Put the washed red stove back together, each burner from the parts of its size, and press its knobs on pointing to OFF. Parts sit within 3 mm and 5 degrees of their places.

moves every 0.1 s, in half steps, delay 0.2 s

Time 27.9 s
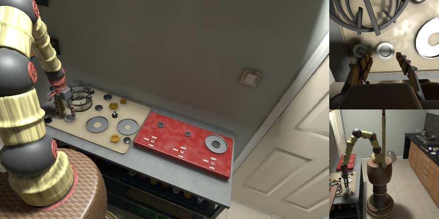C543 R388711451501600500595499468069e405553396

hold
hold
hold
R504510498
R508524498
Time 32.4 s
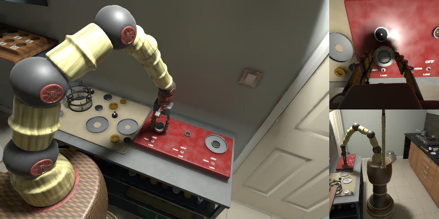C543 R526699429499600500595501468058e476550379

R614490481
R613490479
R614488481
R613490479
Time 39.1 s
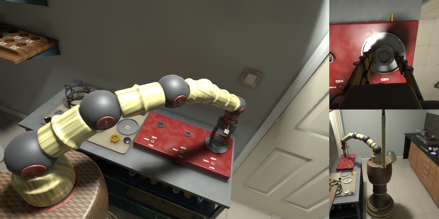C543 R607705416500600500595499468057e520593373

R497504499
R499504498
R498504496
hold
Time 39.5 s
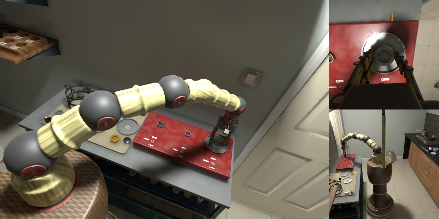C543 R607705416500600499595500468057e521593373

R497504495
hold
R495502494
hold
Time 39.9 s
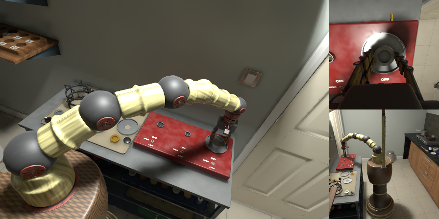C543 R607705416500600500595500468057e521593373

R492502493
R491504496
R489504496
R488504499
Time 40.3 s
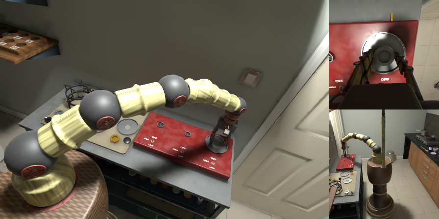C543 R607705416500600500595500468057e520592373

R489504501
R490504503
R493504504
R494504505
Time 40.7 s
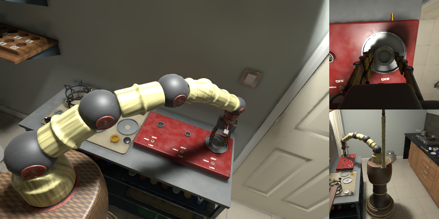C543 R607705416501600499595499468057e520592373

R495504507
R495504507
R497504508
R497504508
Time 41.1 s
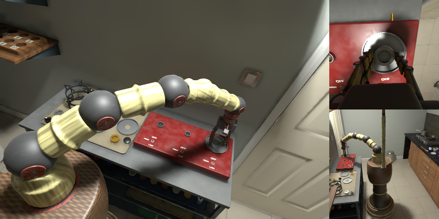C543 R607705416501600499595499468057e520593374

R498504505
R498504501
R497502499
R496502496
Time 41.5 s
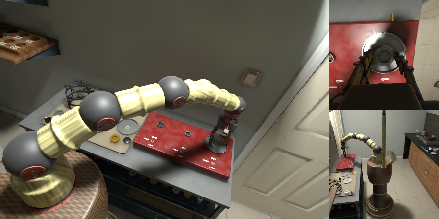C543 R607705416500600498595499468057e520594374

R495502494
R494502492
R493502490
hold
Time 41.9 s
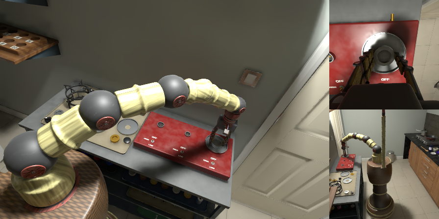C543 R607705416500600500595499468057e520593373

R492502493501498502500
R495504494
R496504496
R497504495
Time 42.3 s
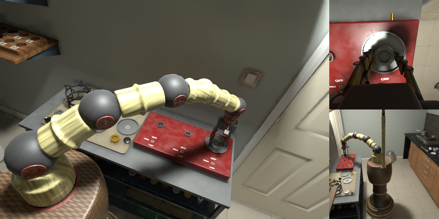C543 R607705415500600500595500469057e520592373

R499504494
R500504491
R498504492500500500500
R500504491
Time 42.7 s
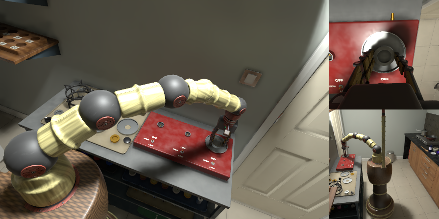C543 R607705415500600500595500469057e521592373

R499504489
R497504486
R499504485
R498504483
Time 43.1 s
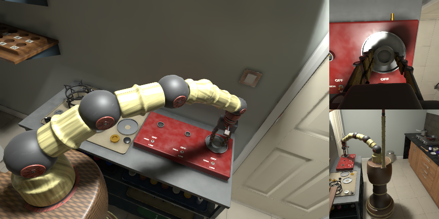C543 R607705415500600501595500469057e521592372

R497504486
R495504489500500500500
R494504492501500502500
R493504495504500503500
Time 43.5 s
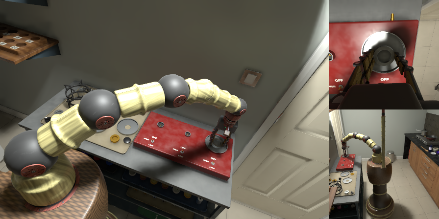C543 R607705415500600502595500469057e521592372

R494502496501500502500
R493500499
R492498502
R492500502
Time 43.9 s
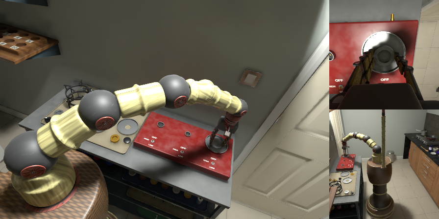C543 R607705415500600503595501469057e521591371

R494500501501498502500
R496502500
R495502498
R492502497
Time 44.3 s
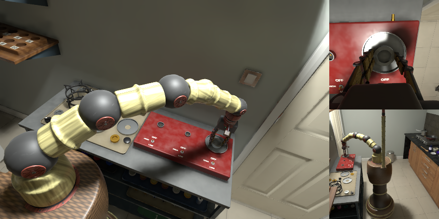C543 R607705416499600502595501470057e520591372

R490504498
R488504499
R486504498
R486504498501500502500
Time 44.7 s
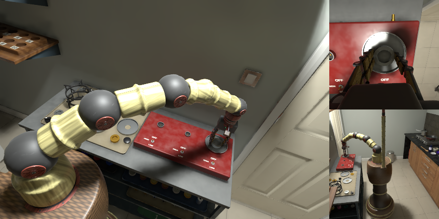C543 R607705416500600503595501470057e520591372

R482504500
R480504501
R480506501
R486506498
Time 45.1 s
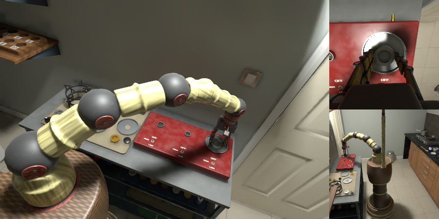C543 R607705416501600503595500470057e520590372

R490508498501500502500
R494508496500500500500
R496506496
R498504496
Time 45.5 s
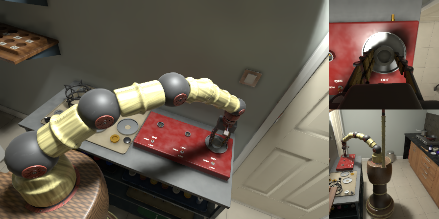C543 R607705416502600503595499470057e519589372

R500502496
R502502495503500501500
hold
hold
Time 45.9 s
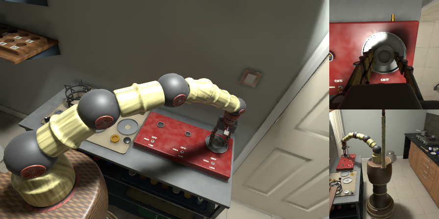C543 R607705416501600502595499470057e520591372

R496504496
R495504498
R496504500
R496504500
R495504503
R494504505
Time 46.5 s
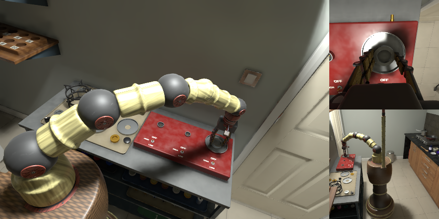C543 R607705416502600503595499470057e520591372

hold
R496502506
R497502508
R498502510
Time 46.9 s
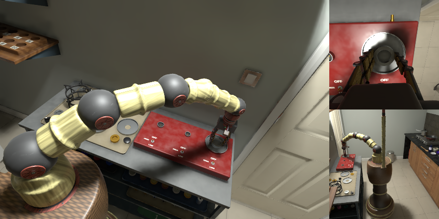C543 R607705416502600502595499470057e520591372

R499502512
hold
R499500507
R497498504
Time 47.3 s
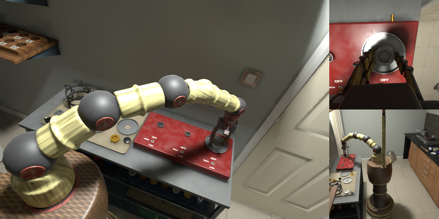C543 R607705416501600501595499469057e520592373

R495496498504502500500
R494494496
R494496492504502500500
R493498490
